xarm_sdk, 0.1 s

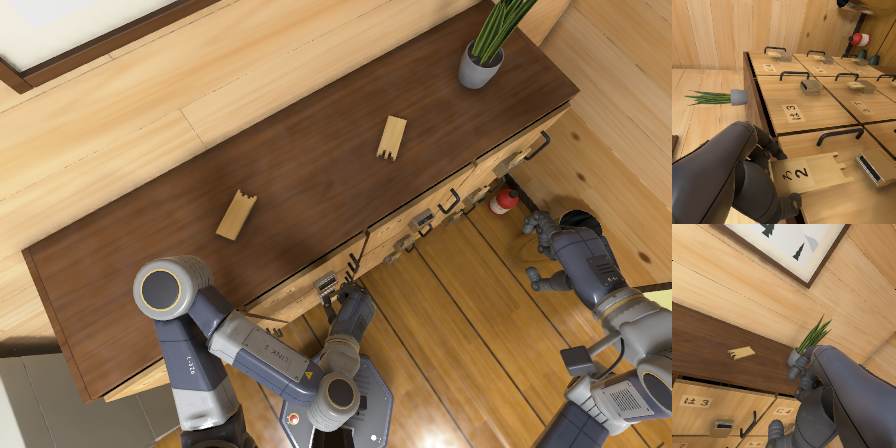R 509 -182 1489, 30 27 -92, 86 34 38, 34, tips 16 13 110, 15 80 111, 6 44 74, -10 40 66, -22 39 60. L 402 90 1283, 48 52 -71, -73 68 0, 25, tips 13 -19 124, 15 -74 125, 6 -45 63, -10 -43 56, -22 -42 51. Camera 326 88 2035, 28 5 -96, 21 -98 1
right.set_servo_cartesian([509.4, -181.6, 1488.7, 157.7, -7.4, 114.4])
right.set_gripper_position(298)
right.move_thumb(15.5, 13.3, 109.7)
right.move_index(15.2, 80.0, 110.7)
right.move_middle(6.4, 43.8, 74.1)
right.move_ring(-9.9, 40.1, 65.8)
right.move_little(-21.6, 39.1, 59.8)
left.set_servo_cartesian([401.7, 89.9, 1283.2, 179.6, 45.2, -133.3])
left.set_gripper_position(223)
left.move_thumb(13.3, -19.0, 124.0)
left.move_index(15.1, -73.9, 125.2)
left.move_middle(6.2, -44.6, 63.0)
left.move_ring(-10.4, -42.8, 55.8)
left.move_little(-22.1, -42.0, 50.6)

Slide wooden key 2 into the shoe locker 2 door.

right.set_servo_cartesian([509.8, -181.5, 1463.0, 157.7, -7.4, 114.4])
right.set_gripper_position(299)
right.move_thumb(15.4, 13.4, 109.7)
right.move_index(15.2, 80.0, 110.2)
right.move_middle(6.4, 43.9, 74.2)
right.move_ring(-10.0, 40.4, 65.2)
right.move_little(-21.3, 39.2, 59.5)
left.set_servo_cartesian([401.9, 90.2, 1258.7, 179.7, 45.0, -133.4])
left.set_gripper_position(90)
left.move_thumb(13.6, -32.4, 121.9)
left.move_index(16.8, -59.3, 122.3)
left.move_middle(6.2, -44.7, 62.9)
left.move_ring(-10.2, -42.2, 56.1)
left.move_little(-21.6, -41.5, 50.9)
